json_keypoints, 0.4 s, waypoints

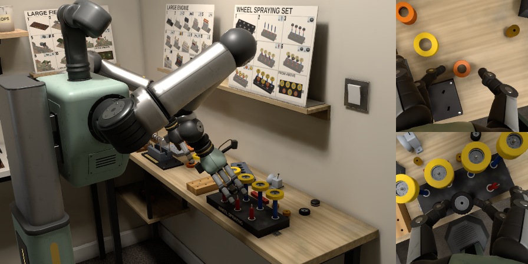R 442 -168 102, 46 -21 -86, -38 -92 2, 43, tips 0 -31 144, 23 91 138, 0 29 146, -23 91 138. L 569 274 43, 39 -15 -91, -39 -92 -1, 65, tips 0 42 145, 23 -102 129, 0 -40 147, -23 -103 129. Base. Camera -371 -1229 718, 52 80 -31, 83 -56 -5
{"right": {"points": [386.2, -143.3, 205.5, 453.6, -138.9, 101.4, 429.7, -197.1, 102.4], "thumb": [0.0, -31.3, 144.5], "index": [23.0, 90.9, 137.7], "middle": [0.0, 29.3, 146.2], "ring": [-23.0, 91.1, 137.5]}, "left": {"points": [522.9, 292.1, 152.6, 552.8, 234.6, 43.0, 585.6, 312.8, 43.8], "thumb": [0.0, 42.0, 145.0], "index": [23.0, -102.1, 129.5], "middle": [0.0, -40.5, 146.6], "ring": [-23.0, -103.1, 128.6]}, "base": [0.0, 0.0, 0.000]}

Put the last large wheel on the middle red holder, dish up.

{"right": {"points": [391.7, -163.6, 197.2, 456.3, -165.7, 93.3, 438.0, -210.4, 94.0], "thumb": [0.0, -27.9, 143.8], "index": [23.0, 91.2, 137.5], "middle": [0.0, 25.0, 145.4], "ring": [-23.0, 91.9, 137.6]}, "left": {"points": [523.1, 290.7, 153.0, 552.8, 233.1, 43.4, 585.8, 311.6, 44.2], "thumb": [0.0, 41.8, 145.0], "index": [23.0, -101.5, 130.0], "middle": [0.0, -40.1, 146.6], "ring": [-23.0, -103.6, 128.9]}, "base": [-0.1, 0.0, 0.000]}
